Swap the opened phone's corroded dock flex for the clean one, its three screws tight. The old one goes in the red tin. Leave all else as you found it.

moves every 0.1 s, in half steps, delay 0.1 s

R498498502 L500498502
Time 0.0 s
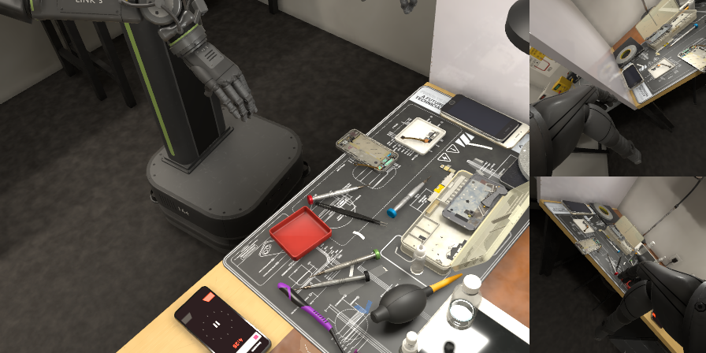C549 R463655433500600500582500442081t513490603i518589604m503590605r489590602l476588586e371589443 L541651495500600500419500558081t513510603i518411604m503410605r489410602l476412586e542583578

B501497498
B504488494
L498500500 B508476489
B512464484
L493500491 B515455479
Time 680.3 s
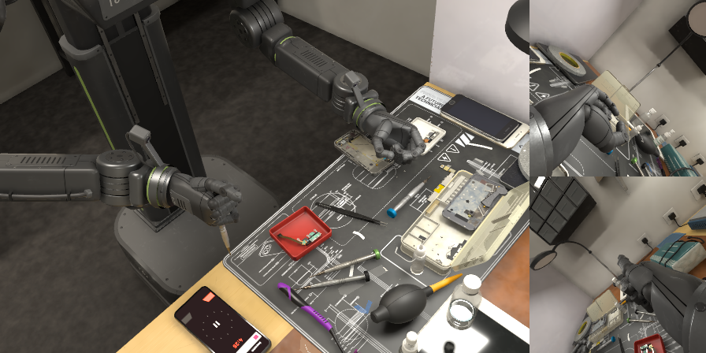C549 R476642373594505535535500406000t546584565i519539547m504538545r489535539l476537553e356622380 L534670403481501402402500519005t515473591i515448591m505464562r492466555l482467550e473663508

R500456502e502458498 L500456502e504460502
R498440504e502446498 L500440502e513448509
R498434504e500442498 L500434502e517444512
R500438502e502444498 L500436504e513444509
R500444502e502446500 L498442502e504446502
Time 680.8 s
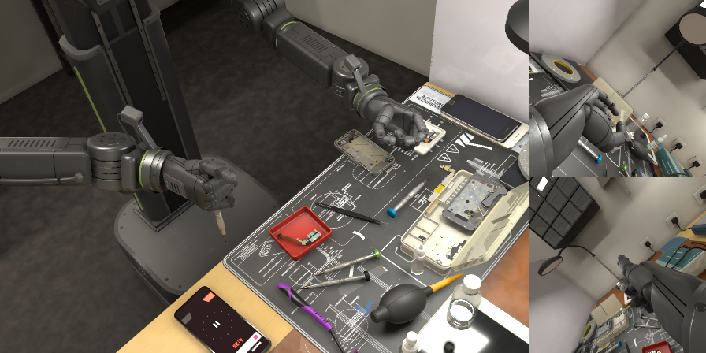C549 R476632373594505534535500406000t546584565i519539547m504538545r489535539l476537553e356613379 L534659403481501402402500519005t515473591i515448591m505464562r492466555l482467550e475655510

R500446502e502448500 L500446502e500446498
R500446502e502448500 L498446502e500446496
R500452502e502452502 L500452502e489448489
R500466504e504464504 L500466504e482458482
Re502480502
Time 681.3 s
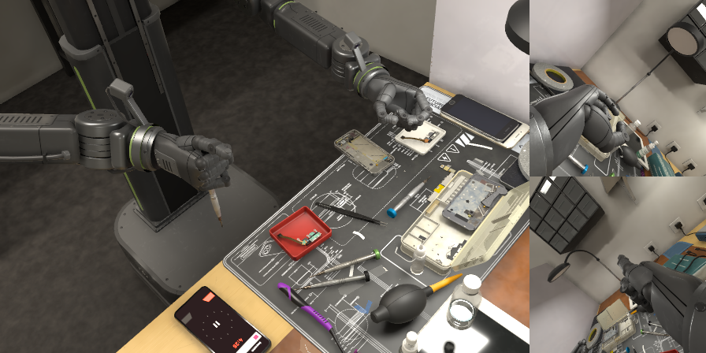C549 R476620373594505535535500406000t546584565i519539547m504538545r489535539l476537553e356600380 L534648403481501402402500519005t515473591i515448591m505464562r492466555l482467550e474642509

R498494502 L498494502
hold
hold
hold
hold
L493498495505508489500
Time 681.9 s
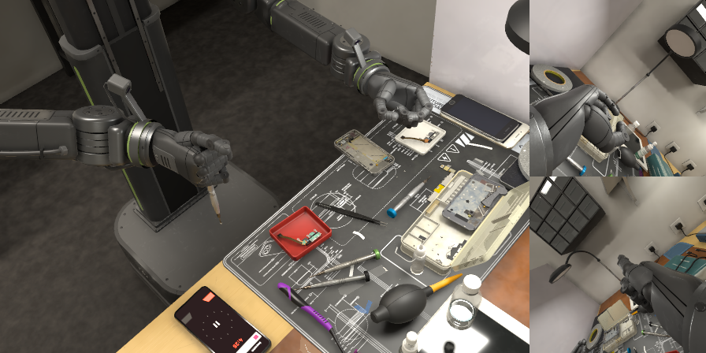C549 R476619373594505535535500406000t546584565i519539547m504538545r489535539l476537553e356599380 L534647403481501402402500519005t515473591i515448591m505464562r492466555l482467550e473641509

L475498477516524466500
L453506457532550430500
L436524451550576394500e580474479
L436554469565600364500e602462474
L459584509575616348500e614450473
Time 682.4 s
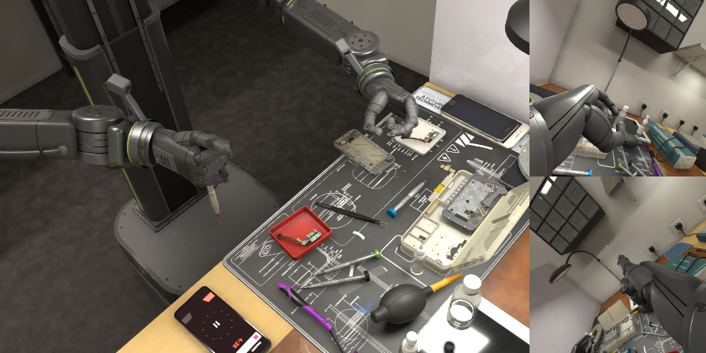C549 R476619373594505535535500406000t546584565i519539547m504538545r489535539l476537553e356599380 L525650396460533415420533550005t515473591i515448591m505464562r492466555l482467550e480639507

L501602558579626348500e618440476
L546598599579624364500e612434479
L576578620574610389500e597434483
L581548613561586421500e573444488
L562522584543556451500e547460491
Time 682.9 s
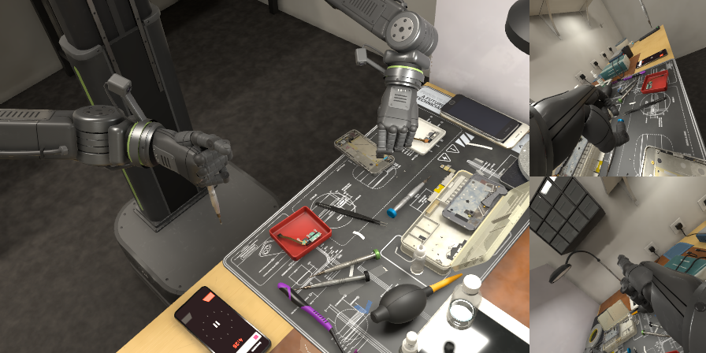C549 R476619373594505535535500406000t546584565i519539547m504538545r489535539l476537553e356599380 L529672412486598484526519595005t515474591i515448591m505464562r492466555l482467550e502628503

L535506546525528475500
hold
hold
hold
L503500506
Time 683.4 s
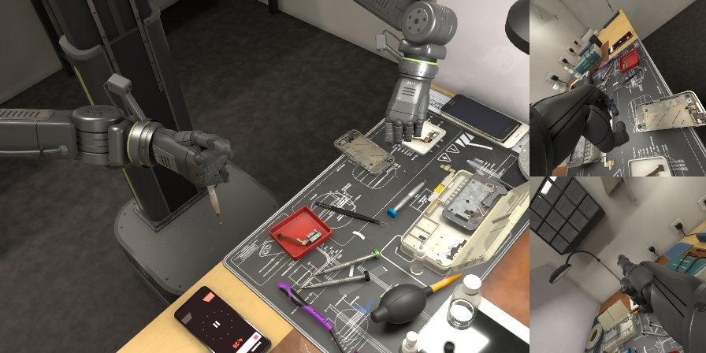C549 R476619373594505535535500406000t546584565i519539547m504538545r489535539l476537553e356599380 L536674421500600500544500590005t515473591i515448591m505464562r492466555l482467550e508623502

L521508524
L541516544
L553522556
L555522556
L546518547
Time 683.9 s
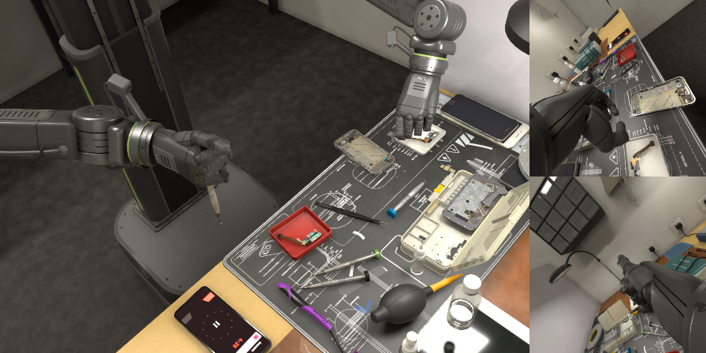C549 R476619373594505535535500406000t546584565i519539547m504538545r489535539l476537553e356599380 L543677427500600500544500590005t515473591i515448591m505464562r492466555l482467550e510622504

L532512535500500500500
L519506522
hold
hold
hold
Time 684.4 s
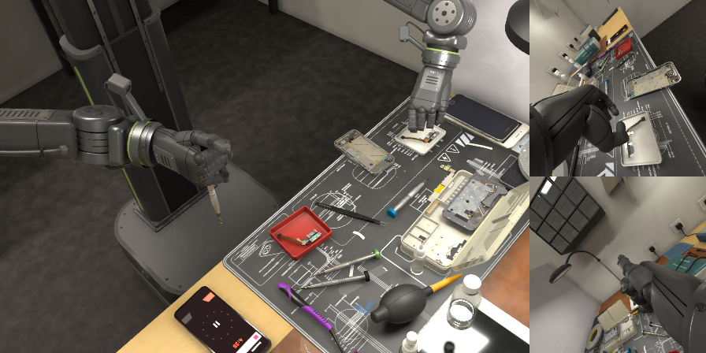C549 R476619373594505535535500406000t546584565i519539547m504538545r489535539l476537553e356599380 L549679433500600500544500590005t515473591i515448591m505464562r492466555l482467550e512620505

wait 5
L498520502
L496540504
L496550504
L496544502500500500500
L496534502
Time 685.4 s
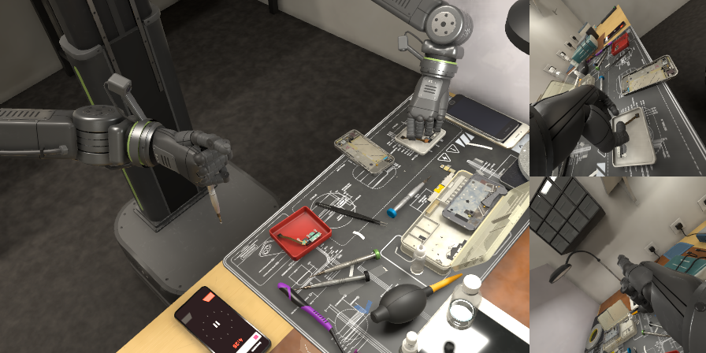C549 R476619373594505535535500406000t546584565i519539547m504538545r489535539l476537553e356599380 L548685433500600500544500590005t515473591i515448591m505464562r492466555l482467550e511621503

L498524502
L498514502
hold
hold
hold
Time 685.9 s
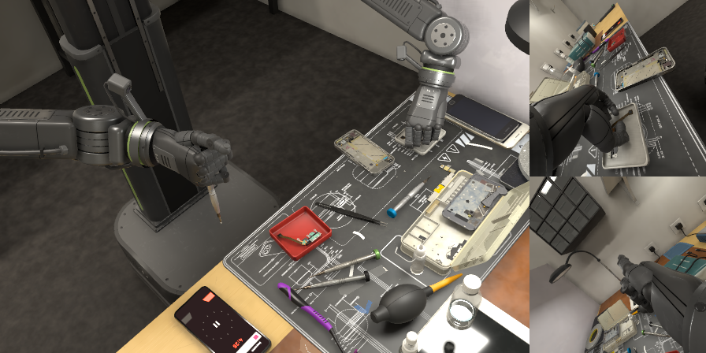C549 R476619373594505535535500406000t546584565i519539547m504538545r489535539l476537553e356599380 L548690433500600500544500590005t515473591i515448591m505464562r492466555l482467550e510621500

Lt500496500i500502500
Lt500494500i501505500
hold
Lt500496500i501505500
Li500505500
Lt500497500i500505500
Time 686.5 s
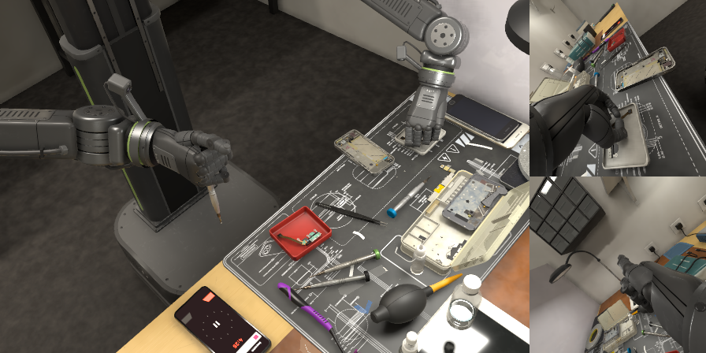C549 R476619373594505535535500406000t546584565i519539547m504538545r489535539l476537553e356599380 L548690433500600500544500590000t515468591i516453592m505464562r492466555l482467550e510621500

Lt500497500
Lt500500499i500501499
Lt500499498i500502498m500500499r500500499l500500499
Lm500500497r500500498l500500498
Lt500497499i500503499
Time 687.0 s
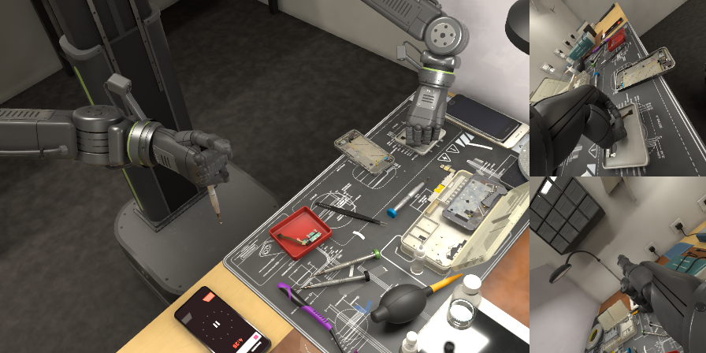C549 R476619373594505535535500406000t546584565i519539547m504538545r489535539l476537553e356599380 L548690433500600500544500590000t515467590i516456591m505464562r492466555l482467550e510621500

Lm500500497r500500497l501500498
Lm500500498l501500498
Lm500500498
L500494502
L500490502
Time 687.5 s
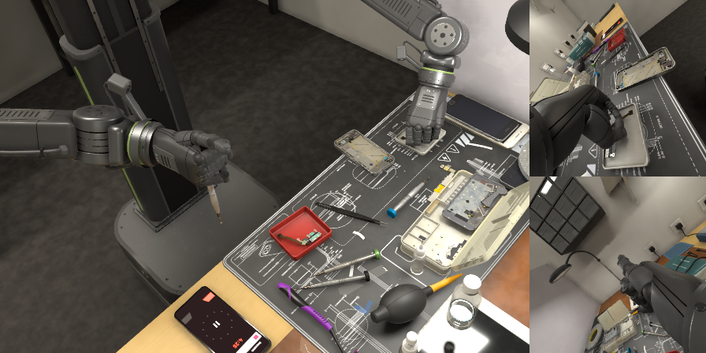C549 R476619373594505535535500406000t546584565i519539547m504538545r489535539l476537553e356599380 L548690433500600500544500590000t515467591i516456592m505463558r492467552l482467547e510621500

L498484502
L498478502
L498470502
L498472504
hold
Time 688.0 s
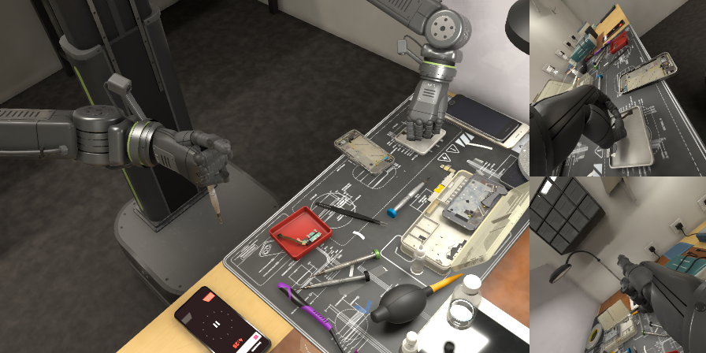C549 R476619373594505535535500406000t546584565i519539547m504538545r489535539l476537553e356599380 L548686433500600500544500590000t515467591i516456592m505463558r492467552l482467547e511621502

hold
hold
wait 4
L483494490
L463490480
L442486466
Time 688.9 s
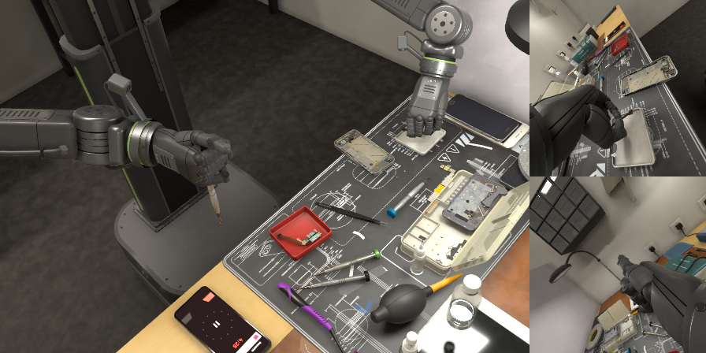C549 R476619373594505535535500406000t546584565i519539547m504538545r489535539l476537553e356599380 L548684433500600500544500590000t515467591i516456592m505463558r492467552l482467547e511621504

L427488460
L418490455500502500500
L417496457500504502500
L421502457498510502500
L427506462498514502500
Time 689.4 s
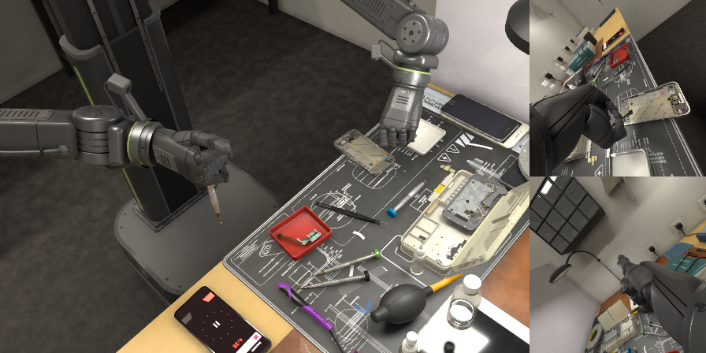C549 R476619373594505535535500406000t546584565i519539547m504538545r489535539l476537553e356599380 L533682424500600501545499589000t515467591i516456592m505463558r492467552l482467547e506626504

L442508468500518500500
L455508477500518500500
L474504487
hold
L496500500
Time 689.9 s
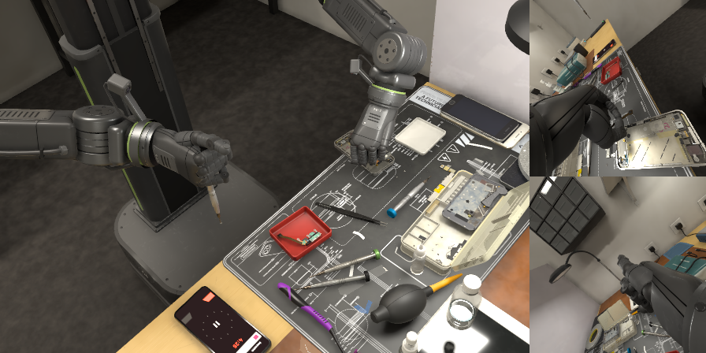C549 R476619373594505535535500406000t546584565i519539547m504538545r489535539l476537553e356599380 L521684417500600500555500584000t515467591i516456592m505463558r492467552l482467547e502627499

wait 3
L500498502
hold
hold
L500508504494498501500
L500516504490496503500
L500520504
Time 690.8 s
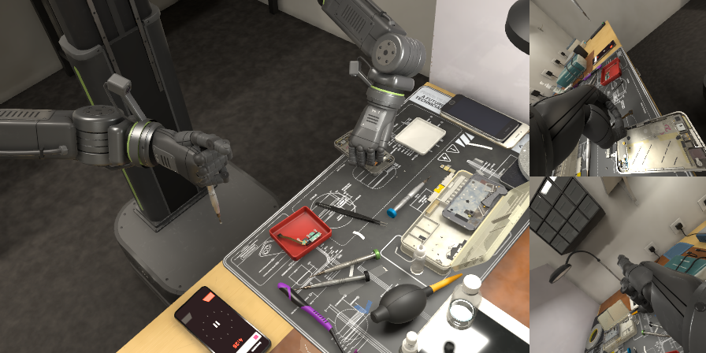C549 R476619373594505535535500406000t546584565i519539547m504538545r489535539l476537553e356599380 L521685417499600499554502584000t515467591i516456592m505463558r492467552l482467547e502627499

L500516504
L500510502
L500506502
hold
L498500502
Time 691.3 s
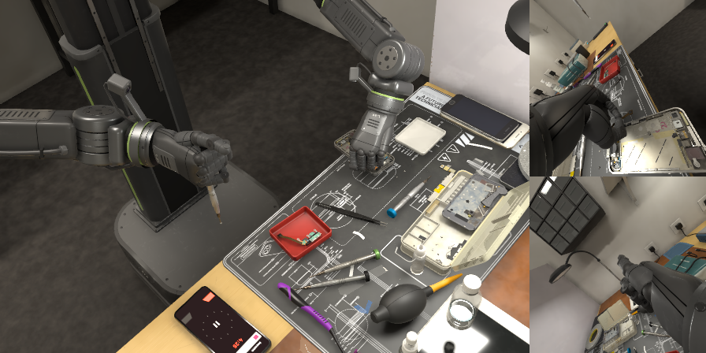C549 R476619373594505535535500406000t546584565i519539547m504538545r489535539l476537553e356599380 L521688417498600496553504584000t515467591i516456592m505463558r492467552l482467547e501628499

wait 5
L500502502
L500504502
L500506500
hold
L500502502
